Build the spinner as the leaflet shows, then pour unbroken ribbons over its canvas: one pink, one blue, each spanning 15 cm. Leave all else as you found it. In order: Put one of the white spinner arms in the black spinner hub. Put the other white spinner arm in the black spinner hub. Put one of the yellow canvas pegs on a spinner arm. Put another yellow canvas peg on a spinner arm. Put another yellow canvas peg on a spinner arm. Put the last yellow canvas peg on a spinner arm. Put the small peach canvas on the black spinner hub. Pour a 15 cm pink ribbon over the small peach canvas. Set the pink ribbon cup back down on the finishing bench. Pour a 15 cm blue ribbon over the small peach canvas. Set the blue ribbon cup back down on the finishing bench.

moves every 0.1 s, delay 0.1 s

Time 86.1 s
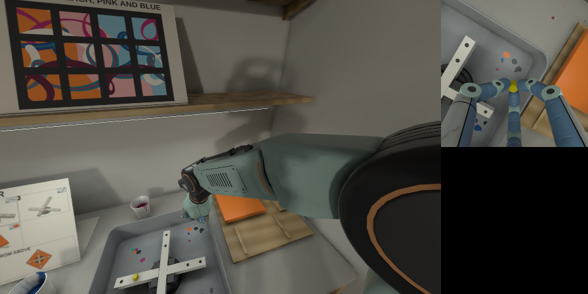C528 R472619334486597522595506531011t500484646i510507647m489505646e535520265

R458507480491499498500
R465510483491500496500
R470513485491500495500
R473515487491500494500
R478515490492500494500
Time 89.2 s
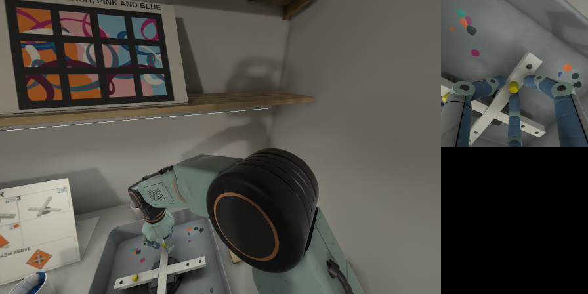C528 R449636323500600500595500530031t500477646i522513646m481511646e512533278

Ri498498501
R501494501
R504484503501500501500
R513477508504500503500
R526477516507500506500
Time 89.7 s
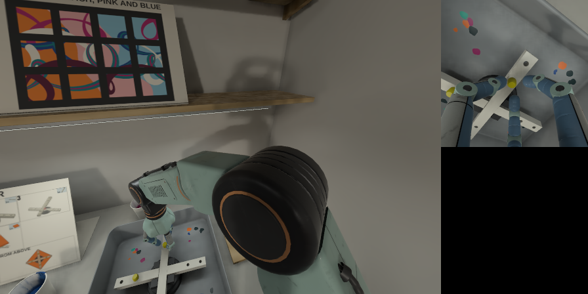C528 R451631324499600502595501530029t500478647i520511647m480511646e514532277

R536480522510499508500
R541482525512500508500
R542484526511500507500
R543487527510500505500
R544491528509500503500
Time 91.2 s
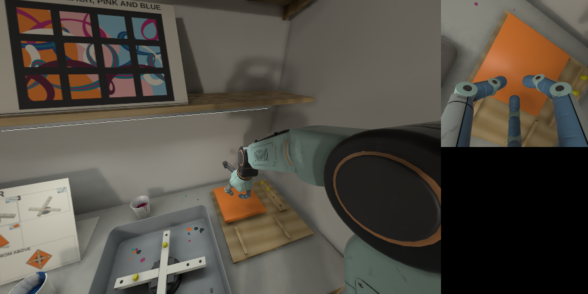C528 R522619371490594534595499531029t500478647i520511647m480511646e542522273

R543503530496501495500
R543505530495501495500
R543508529493501496500
R543512529490501496500
R543516530488500497500
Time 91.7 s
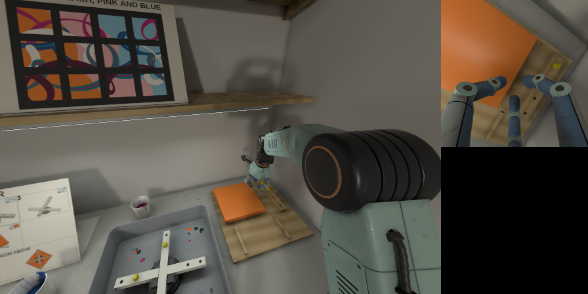C528 R546623387497598522595496530029t500478647i520511647m480511646e546532292

R540519529487500498500
R537520527486500498500
R529521521489500499500
R517522512494501499500
R507516504498500499500
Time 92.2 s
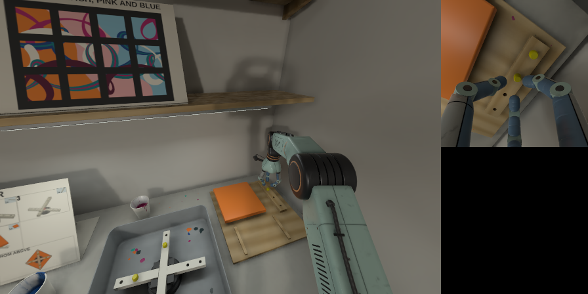C528 R563634398499600500595501531029t500478647i520511647m480511646e554554313

R502507501
R500501501500500500500
hold
hold
R500507499
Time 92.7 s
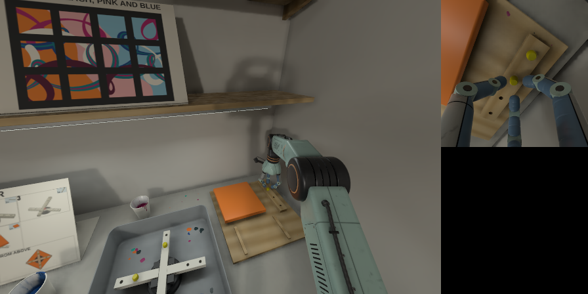C528 R563636399500600499595501531029t500478647i520511647m480511646e555556315

R501513498501501499500
R501515498
R500512499
R500507500
hold
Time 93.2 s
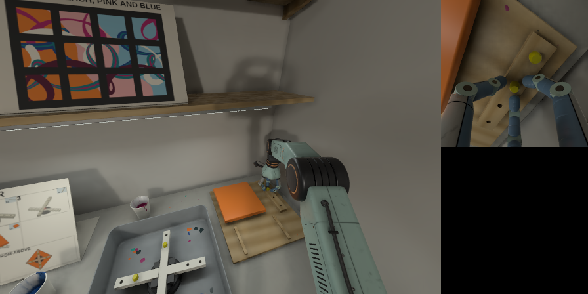C528 R564642398501600500595499530029t500478647i520511647m480511646e554556315

R500501500
hold
Rt500505500i495498500m504498500
hold
Rt500505500i495497500m504498500
Ri495497500m504498500
Rt500500499i495497499m504498500
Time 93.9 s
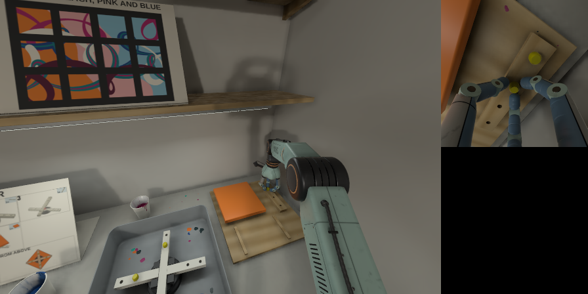C528 R564642399500600501595499530021t500482647i516510647m484509646e554556315

Rt500500499i494496499m504498500
Rt500499500i494496499m504497500
Rm504497500
Ri494496499m500499500
Ri494495499m499500500
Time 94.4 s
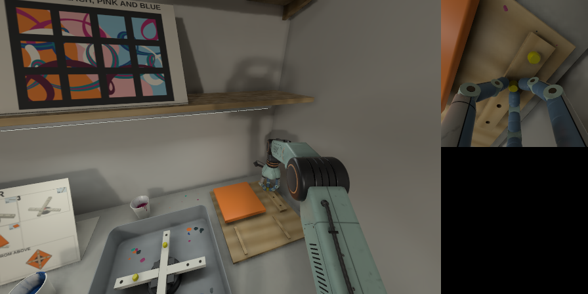C528 R564642399501600501595499530015t500482647i512508648m488507647e554556315

Ri494495499
Ri493495499
Ri492494498
Rt500504498i493494495m506497497
Rt500507497i489492492m510495495
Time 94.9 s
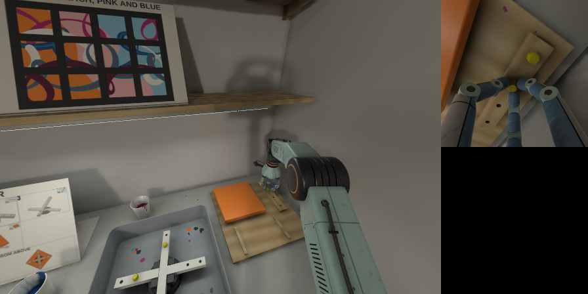C528 R564641399501600501595499530013t500482646i509507649m487507647e554556315

Rt500509496i487491490m513494493
Ri488492493m512494494
Rt500507497
hold
hold
R499496499
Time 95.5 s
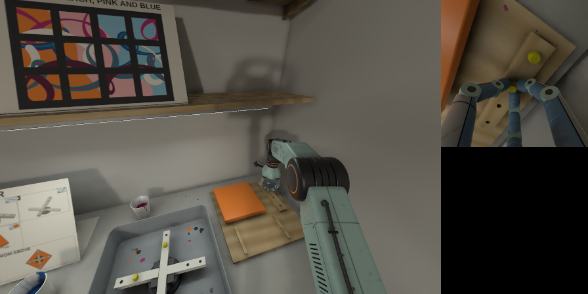C528 R564642399501600501595499530011t500484646i509507647m489506646e554556315

R499489499
R498480499
R497475497502500500500
R487474487506500501500
R476475475510500501500
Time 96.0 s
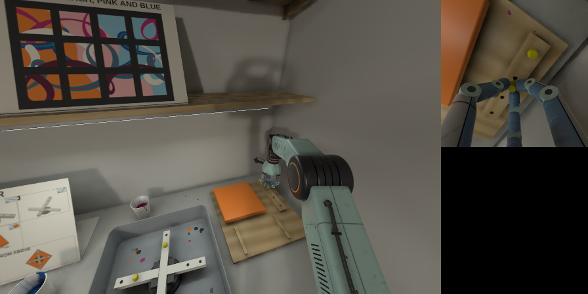C528 R562633397500600503595499530010t500484646i509506647m489506646e553548309

R469476467513500501500i488494493m510494494
R467479465514499501500
R465482464512499502500
R465487463510500503500
R465492463507500503500
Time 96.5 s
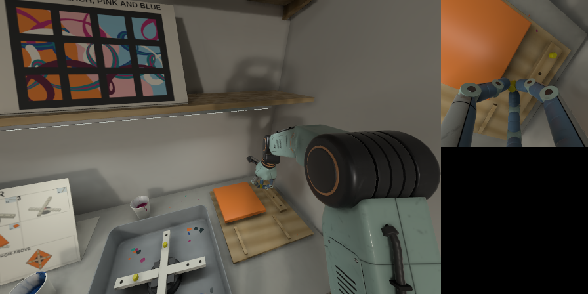C528 R545621380498596526595494530010t500484646i509506647m489506646e545525281

R464495463505499504500
R463497463504499504500
R464497464503499504500
R463498463502499504500
R464499464501500504500t500508497i488495494m510494494
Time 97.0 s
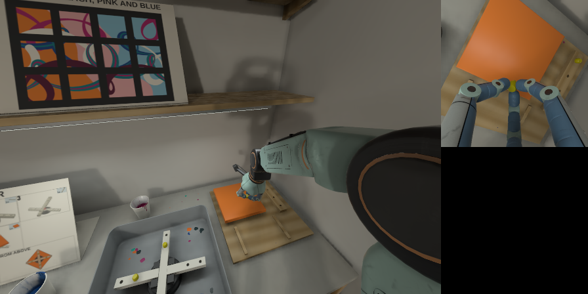C528 R527619362492593535595497530010t500484646i509506647m489506646e543518264

R463499464499500503500
R464499464497499502500
R464500464496499502500
R463501464494499502500
R463502465492499501500
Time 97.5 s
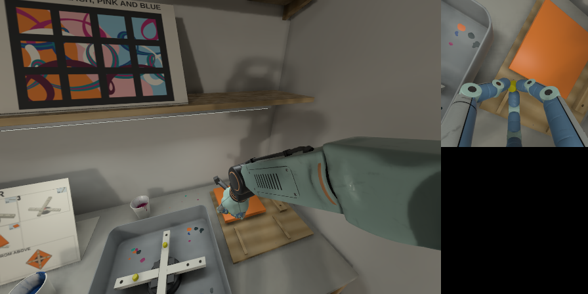C528 R505618339487593533595502531010t500484646i508506648m489506646e546515252

R463502465491499500500
R463503465490499499500
R464505466490499499500
R469508471490500498500
R473510476490500497500
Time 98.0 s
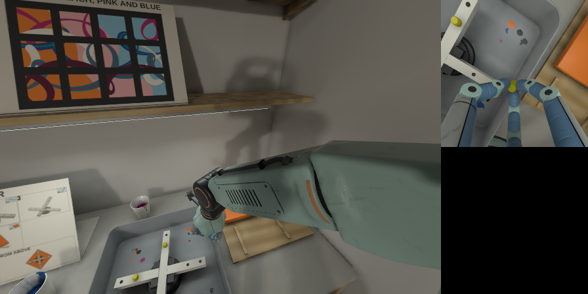C528 R485621320489598518595505531010t500484646i508506648m489506646e544516255

R476513479490500496500
R479515482491500495500
R482515484492500494500t500508496i489495494m511493494
R486513487493500495500
R493507493
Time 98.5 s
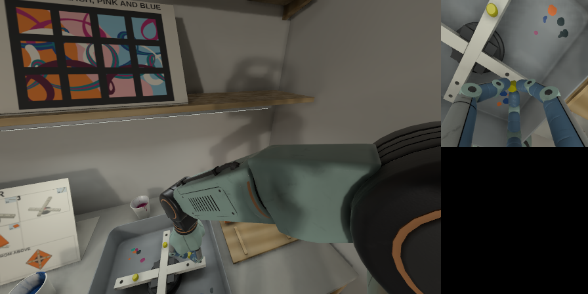C528 R475627309498600503595501531010t500484646i508506648m489506646e535519262

R498502498
R500500500
hold
hold
hold
R500504502
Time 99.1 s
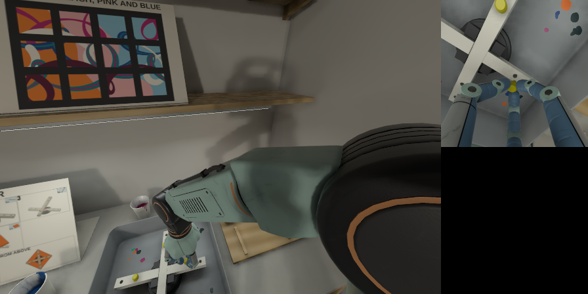C528 R473629308499600500595501531010t500484646i508507648m489506646e532520264

R499507503
R499508502
R499507501
R500507500
R501508500
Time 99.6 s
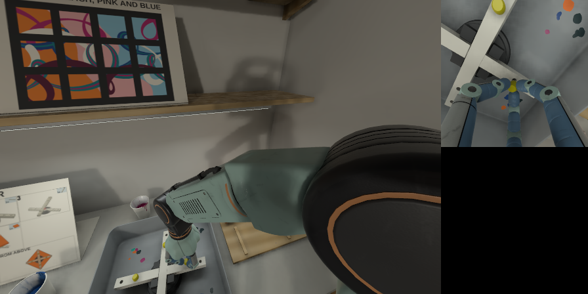C528 R472633308499600500595501531010t500484646i508507648m489506646e530521266

R502509500
R502508500
R501505500
hold
hold
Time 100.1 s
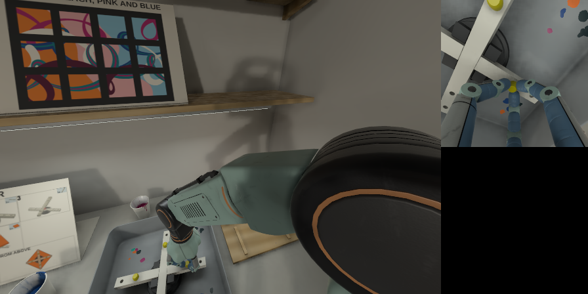C528 R473636308499600500595501531010t500485645i508507648m488506647e529522267

Rt500506498i493495496m509495495
Rt500502499i497498498m503498498
R500500500t500499500i501501500m499500500
Rt500497500i502502500m497501500
Rt500495500i504502500m496502500
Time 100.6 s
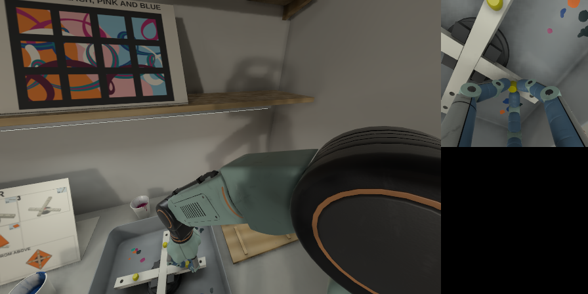C528 R473636308499600500595501531012t500484646i509508648m488507647e529522267

Rt500491501i512506499m492505500
Rt500493501i513505499m494504500
Rt500499501i508503499
Ri502500500m499501500
Ri499499500
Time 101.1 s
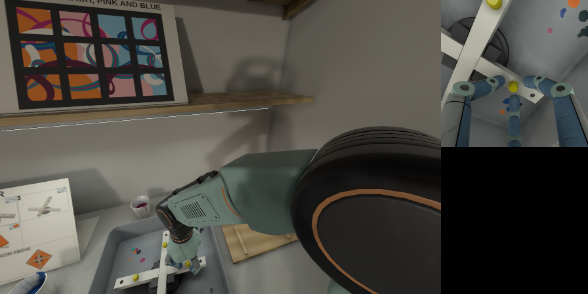C528 R473636308499600500595501531032t500475647i521513647m480511647e529522267

R500497500
R501489502501499500500i499499500
R505480506502499501500
R515478516506499504500
R524479527510498506500
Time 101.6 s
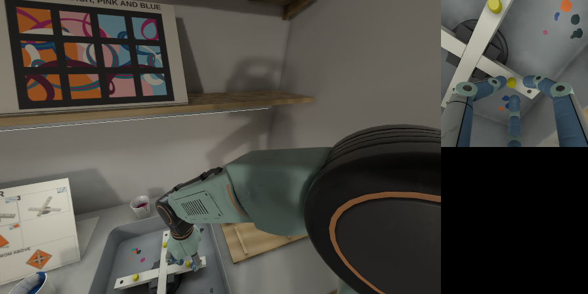C528 R474631310499600501595501532030t500478647i520512647m480511647e532520265

R530481533512497507500
R531483535512497506500
R532486537512497504500
R533489539511497502500
R534493539510497500500
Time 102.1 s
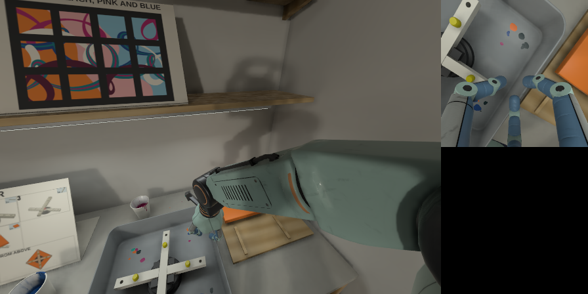C528 R489621328487597521593505537029t500478647i520511647m480511647e543516256

R533497539509497498500
R533498540508496497500
R533499540507496496500
R534499540505497496500
R534500540504497496500
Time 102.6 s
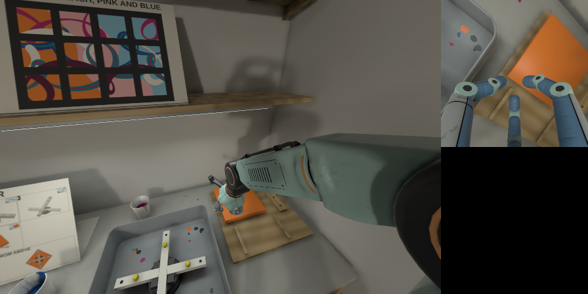C528 R507619350487593535590496543029t500478647i520511647m480511647e543517258

R534500541503497496500
R533501541501497495500
R534502541499497494500
R533503540498497495500
R533503541497497495500
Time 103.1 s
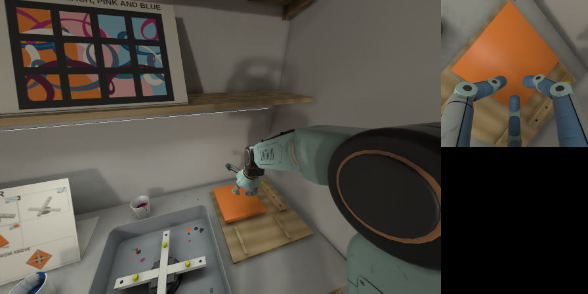C528 R526619372492593536586488549029t500478647i520511647m480511647e542522272

R533504541496496495500
R532507540494496495500
R532510540492497495500
R532514541489498496500
R531517539488498498500
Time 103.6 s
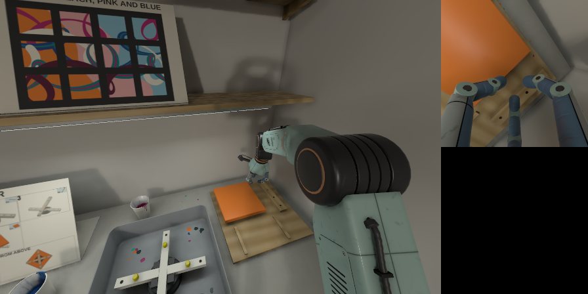C528 R546623396498597523581488557029t500478647i520511647m480511647e547540301

R527518534489498498500
R522516528490498498500
R517516522492498499500
R511520514495499500500
R505517506498500500500
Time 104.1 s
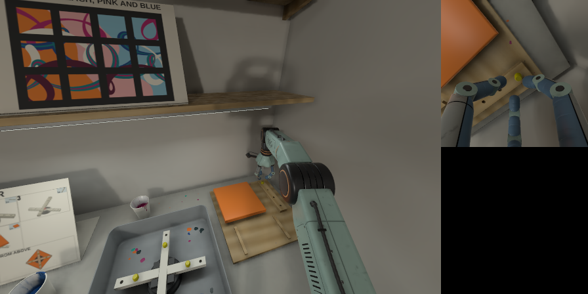C528 R558632411500600504579498562029t500478647i520511647m480511647e554571322

R501508502
hold
hold
R501507500
R502514499
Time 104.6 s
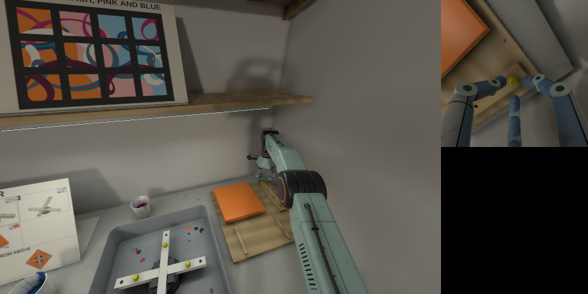C528 R559635412500600503579498562029t500478647i520511647m480511647e554573323

R501516499
R500513500
R500507500
hold
R500501500
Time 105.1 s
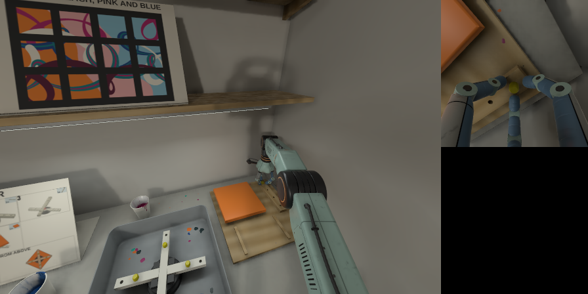C528 R559642412500600503579498562029t500478647i520511647m480511646e554573323

hold
Rt500505500i496497500m504498500
hold
Rt500501500i495497500m504498500
Ri495497500m504497500
Ri495497500m504497500
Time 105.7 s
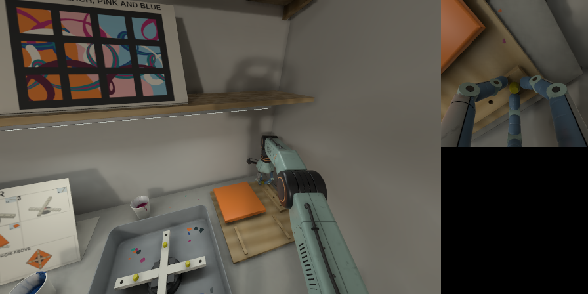C528 R559642412500600503579498562021t500479647i515508647m484509646e554573323

Ri495497500m504498500
Ri495497499m504498500
Rt500502499i499500499m501500500
Rt500506498i495498497m504498498
Rt500509496i491496495m508495495
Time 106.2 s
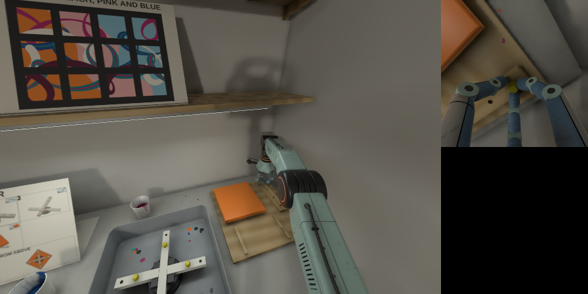C528 R559642412500600503579498562017t500479647i511506647m487507647e554573323

Rt500511496i489494494m511494494
Rt500510496
Rm510495495
Ri491495495
hold
hold
R500500500
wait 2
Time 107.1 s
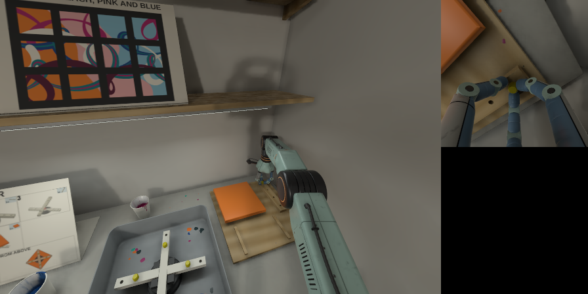C528 R559642411500600503579498561014t500480647i510505646m488506646e554573323

hold
hold
Rt500510495
Rm509495495
hold
hold
Ri492495496
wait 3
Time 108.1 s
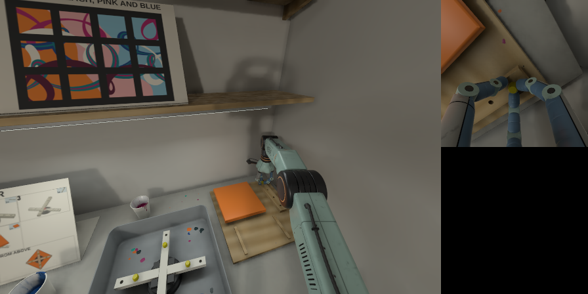C528 R559642411500600503579498561014t500480647i510505646m488506646e554572323

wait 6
Ri492494496
hold
hold
Rt500511495
Ri492495495
hold
hold
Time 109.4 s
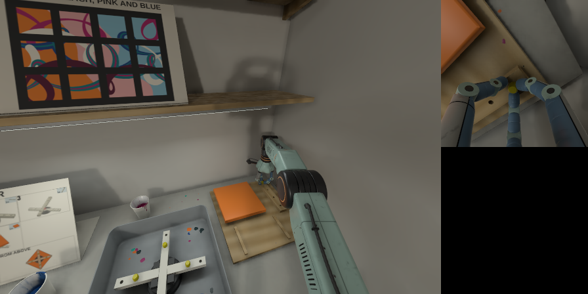C528 R559642411500600503579498561014t500480647i510505646m488506646e554572323

hold
hold
Ri492495496
hold
hold
Rm509495496
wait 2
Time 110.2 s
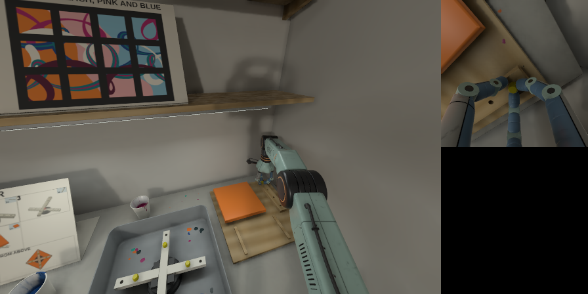C528 R559642411500600503579498561014t500480647i510505646m488506646e554572323

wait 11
Rm509494495
Ri493494496
hold
hold
hold
Ri493495496
hold
hold
hold
hold
R500499500
hold
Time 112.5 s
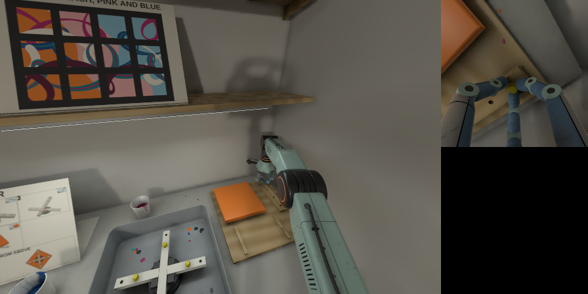C528 R559641411500600503579498561011t500484645i511504646m488505646e554572323

Rt500505498i489495494m510496495
hold
Ri489496494
hold
hold
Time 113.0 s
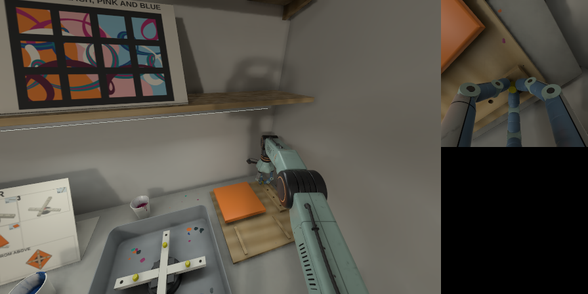C528 R559641411500600503579498562011t500484645i510505646m488506646e554572323

R500495500
R500488500
R500480500
R500475499501500500500
R497469496505500500500
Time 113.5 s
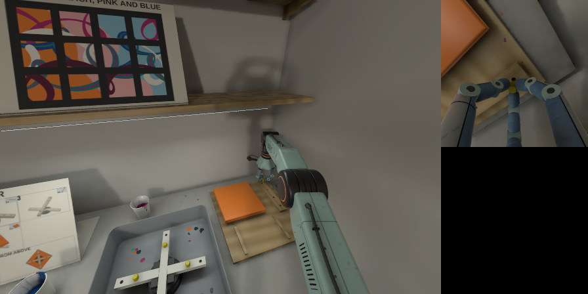C528 R559634411500600504579498562011t500484645i510505646m488506646e554570322

R494467492510500500500
R492469489515500500500
R492474487516500500500
R493480488514500500500
R494485491511500500500
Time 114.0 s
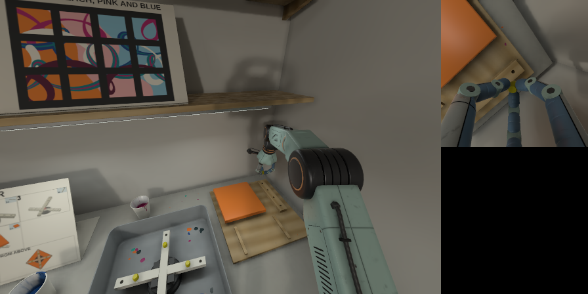C528 R556619407500596528579483559011t500484645i510505646m488506646e550543304

R496492495506500500500
hold
R500500500
hold
R500500500
hold
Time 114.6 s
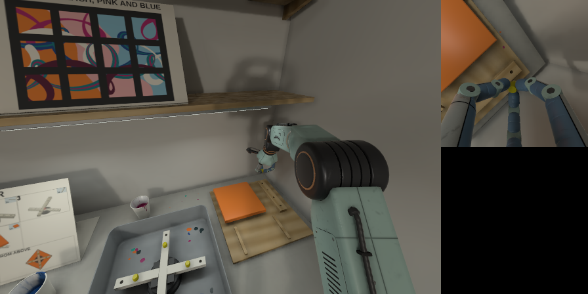C528 R555616406500594533579479558011t500484645i510505646m488506646e549539300

R500500501i489497494m511496494
hold
R500500501
hold
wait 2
B500502501
